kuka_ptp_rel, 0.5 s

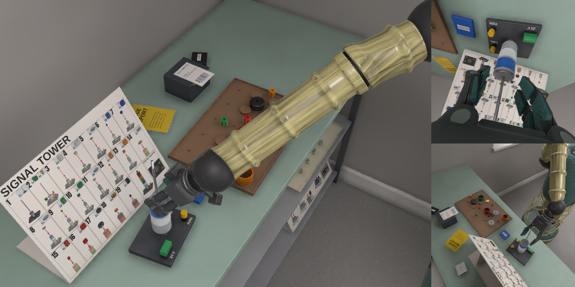R joints 145 -14 42 91 -63 -40 84, 784 249 193, 61 1 -79, -1 100 0, 61. Torso joints 517. Base. Camera 307 757 1122, 37 -57 -74, -84 -54 0

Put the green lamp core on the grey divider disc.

PTP_REL {A1 4.70, A2 5.70, A3 -0.52, A4 11.06, A5 -4.30, A6 6.45, A7 -0.36}
GRIP(54.1)
